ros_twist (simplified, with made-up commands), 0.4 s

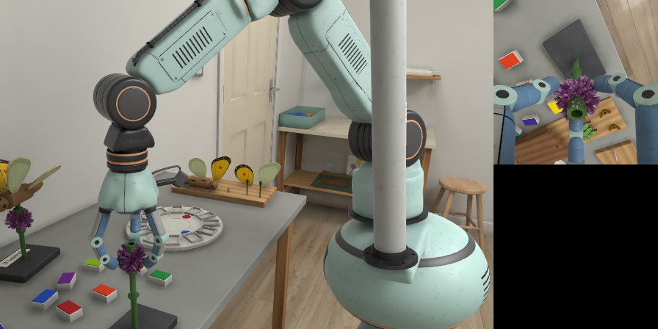R 257 458 962, 0 0 -100, -61 79 0, 45, tips 0 -29 146, 27 15 146, -27 16 146. Base. Camera -196 882 1299, 48 -83 -29, -86 -51 4

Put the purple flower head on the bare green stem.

twist: {linear: {x: 0.001, y: -0.001, z: -0.082}, angular: {x: 0.00, y: 0.00, z: 0.00}}
gripper: {position: 0.030}
thumb: {thumb_x: 0.000, thumb_y: 0.000, thumb_z: 0.000}
index: {index_x: -0.003, index_y: 0.000, index_z: 0.000}
middle: {middle_x: 0.000, middle_y: 0.000, middle_z: 0.000}
cmd_vel: {linear: {x: 0.000, y: 0.000}, angular: {z: 0.000}}
